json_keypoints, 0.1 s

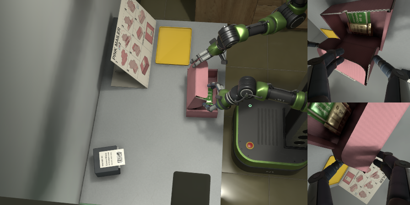R 502 -10 192, 67 25 -70, 46 59 66, 71, tips 0 -44 145, 12 46 147, -12 43 146. L 447 152 169, 57 -45 -68, 28 89 -36, 70, tips 0 44 146, 12 -42 146, -12 -43 146. Base. Camera 518 962 1831, 10 -41 -91, -99 -10 -6
{"right": {"points": [421.2, -39.6, 275.6, 480.7, -37.1, 162.0, 523.0, 16.9, 221.6], "thumb": [0.0, -43.5, 145.4], "index": [11.5, 46.4, 146.6], "middle": [-11.5, 42.6, 146.5]}, "left": {"points": [378.5, 206.6, 250.4, 459.9, 192.2, 152.5, 435.0, 112.1, 184.8], "thumb": [0.0, 44.1, 146.2], "index": [11.5, -42.5, 146.5], "middle": [-11.5, -43.4, 146.3]}, "base": [0.0, 0.0, 0.000]}

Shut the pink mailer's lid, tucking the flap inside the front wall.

{"right": {"points": [410.1, -26.8, 265.2, 472.8, -35.0, 154.2, 507.5, 28.6, 203.8], "thumb": [0.0, -42.6, 145.4], "index": [11.5, 41.9, 146.6], "middle": [-11.5, 42.7, 146.7]}, "left": {"points": [374.6, 206.0, 243.7, 456.2, 190.8, 146.8, 429.5, 113.6, 175.0], "thumb": [0.0, 42.3, 146.3], "index": [11.5, -42.9, 146.5], "middle": [-11.5, -39.7, 146.0]}}
